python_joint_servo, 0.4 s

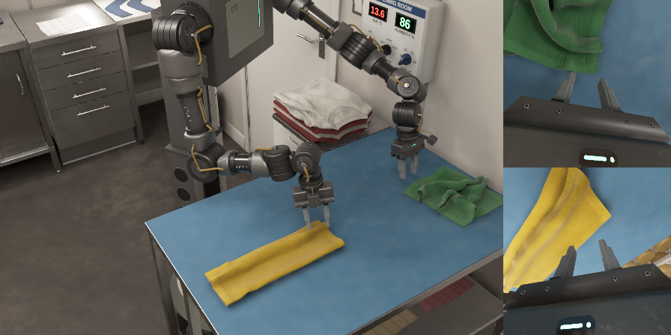R joints 8 5 -6 102 -10 -97 -103, 497 -256 926, 23 -9 -97, 85 50 16, 43. L joints 55 9 -58 39 -60 -36 71, 644 148 892, 18 -10 -98, -42 -91 2, 43. Torso joints 940. Base. Camera 948 -1344 1959, -43 70 -58, 87 50 -4
right.servo_j([0.135, 0.083, -0.113, 1.786, -0.172, -1.688, -1.801])
right.gripper.move(0.043)
left.servo_j([0.958, 0.155, -1.004, 0.686, -1.050, -0.625, 1.245])
left.gripper.move(0.043)
torso.move(0.940)
base.move(0.000, 0.000, 0.000)

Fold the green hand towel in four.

right.servo_j([0.135, 0.082, -0.111, 1.787, -0.172, -1.690, -1.803])
left.servo_j([1.007, 0.020, -0.976, 0.288, -0.877, -0.511, 1.008])
